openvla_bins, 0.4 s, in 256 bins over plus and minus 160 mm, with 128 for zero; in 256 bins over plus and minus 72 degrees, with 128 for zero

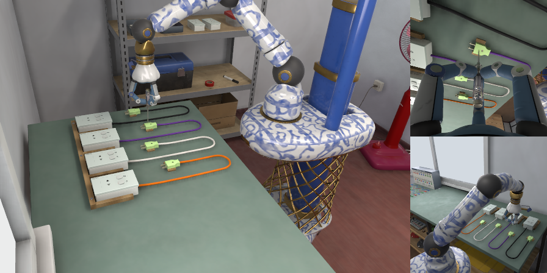R -201 -115 1241, -3 87 49, 98 -9 20, 7, tips 0 -11 131, 8 7 131, -11 7 131. Base. Camera 686, 5 -84 -54

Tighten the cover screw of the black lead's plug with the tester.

130 128 126 124 195 171 0 128 128 128 128 128 128 128 128 128 128 128 128
